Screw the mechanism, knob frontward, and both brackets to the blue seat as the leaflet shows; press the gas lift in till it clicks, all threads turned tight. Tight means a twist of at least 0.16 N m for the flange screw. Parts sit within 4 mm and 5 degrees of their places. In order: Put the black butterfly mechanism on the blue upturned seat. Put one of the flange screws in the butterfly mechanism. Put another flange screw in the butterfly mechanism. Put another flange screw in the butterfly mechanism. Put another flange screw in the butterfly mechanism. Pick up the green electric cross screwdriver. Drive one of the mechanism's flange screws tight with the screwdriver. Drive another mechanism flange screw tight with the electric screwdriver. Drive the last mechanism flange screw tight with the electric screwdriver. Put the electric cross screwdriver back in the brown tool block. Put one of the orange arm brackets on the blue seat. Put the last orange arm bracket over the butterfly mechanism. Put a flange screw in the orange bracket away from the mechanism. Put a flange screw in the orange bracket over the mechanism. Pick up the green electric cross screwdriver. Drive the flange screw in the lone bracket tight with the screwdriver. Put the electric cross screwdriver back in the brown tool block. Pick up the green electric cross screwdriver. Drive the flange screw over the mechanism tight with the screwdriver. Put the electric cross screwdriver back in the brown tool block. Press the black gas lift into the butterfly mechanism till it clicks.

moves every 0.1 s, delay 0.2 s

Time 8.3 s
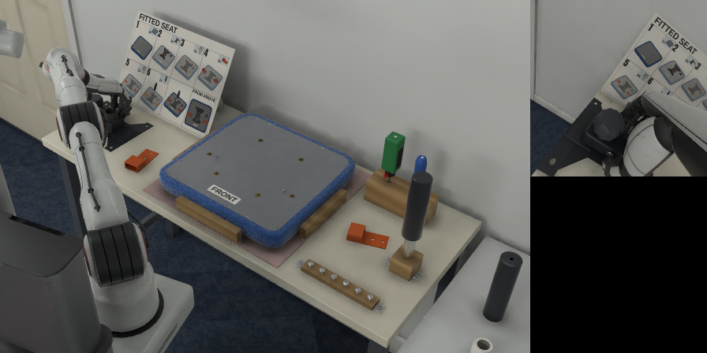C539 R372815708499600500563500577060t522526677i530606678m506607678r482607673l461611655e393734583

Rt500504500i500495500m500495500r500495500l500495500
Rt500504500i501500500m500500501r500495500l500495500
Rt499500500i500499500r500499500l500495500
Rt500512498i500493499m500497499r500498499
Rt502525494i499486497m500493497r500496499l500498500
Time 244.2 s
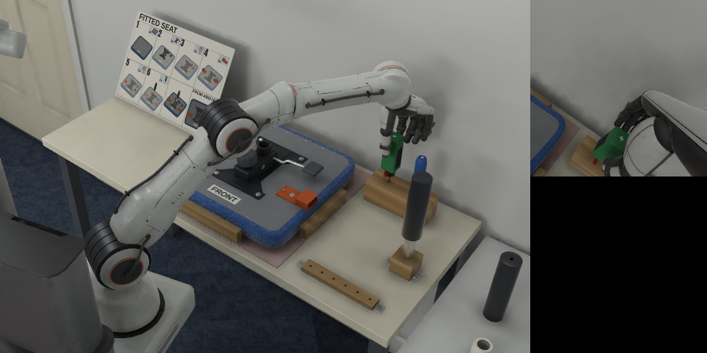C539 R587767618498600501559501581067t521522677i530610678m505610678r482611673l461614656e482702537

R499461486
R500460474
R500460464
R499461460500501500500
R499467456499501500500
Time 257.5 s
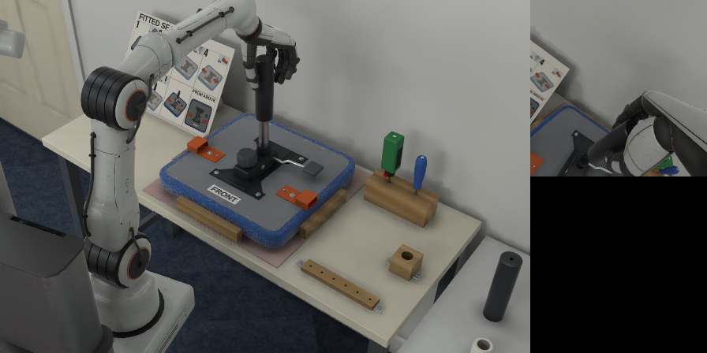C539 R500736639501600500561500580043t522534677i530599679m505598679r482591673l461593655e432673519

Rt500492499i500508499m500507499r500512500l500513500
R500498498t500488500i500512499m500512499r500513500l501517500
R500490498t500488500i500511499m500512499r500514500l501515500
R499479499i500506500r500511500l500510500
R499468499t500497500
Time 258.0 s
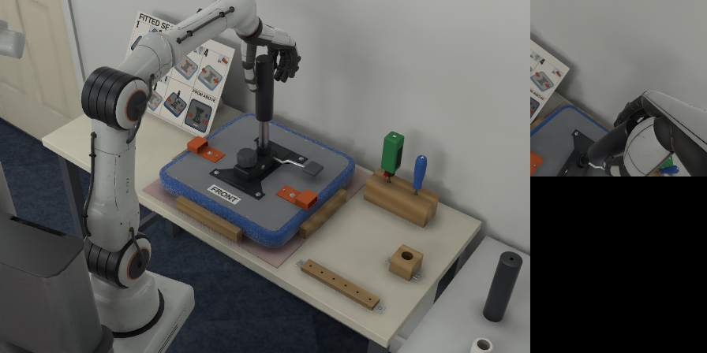C539 R500735639501600500561500580067t522522676i530611678m505611678r482606673l461611655e432673519

R499460498
R498457496l500501500
R495458493
R487467483
R479477473
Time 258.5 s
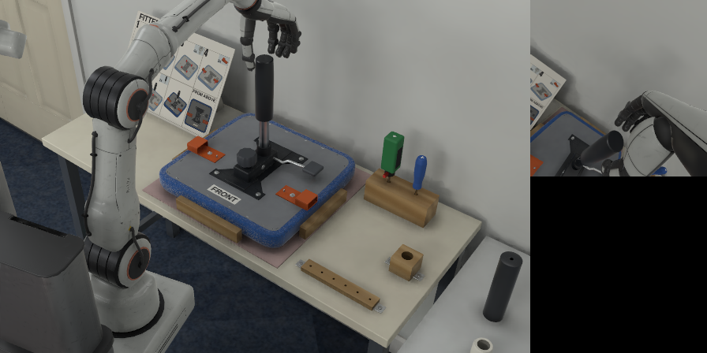C539 R499713637501600500561500580073t522519676i530613678m505614677r482613673l461617655e433673520

R476484469
R476488469
R481492476
R486494483
R493498491
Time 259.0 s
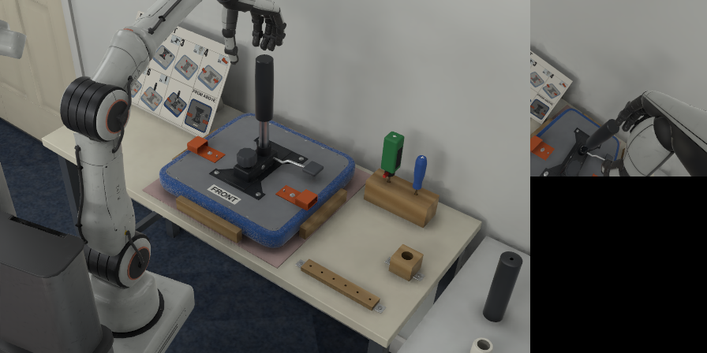C539 R487705623501600501561499579073t522519676i530613678m505614677r482613673l461617655e425672505

hold
hold
hold
R500499499
hold
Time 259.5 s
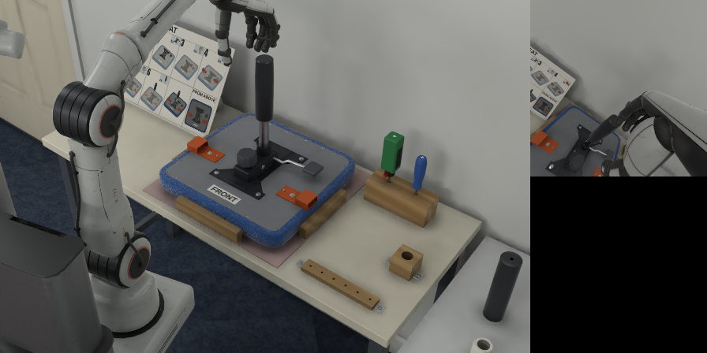C539 R486705621501600500561500580073t522519676i530613678m505614677r482613673l461617655e424672504

hold
hold
hold
hold
hold
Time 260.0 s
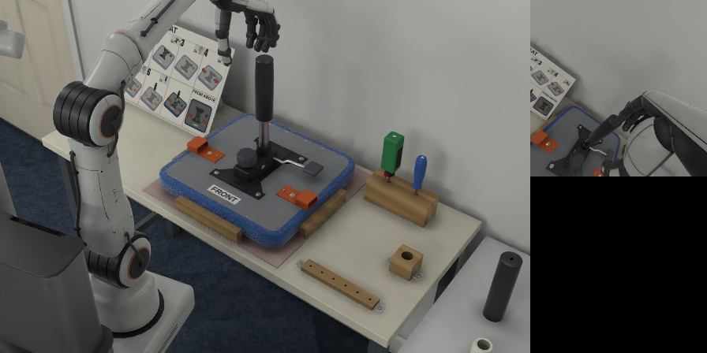C539 R486705621500600500561500580073t522519676i530613678m505614677r482613673l461617655e424672504

hold
hold
hold
hold
hold
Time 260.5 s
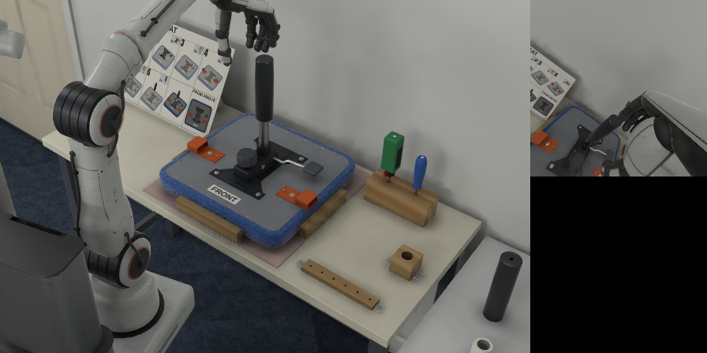C539 R486705621500600500561500580073t522519676i530613678m505614677r482613673l461617655e424672504

done
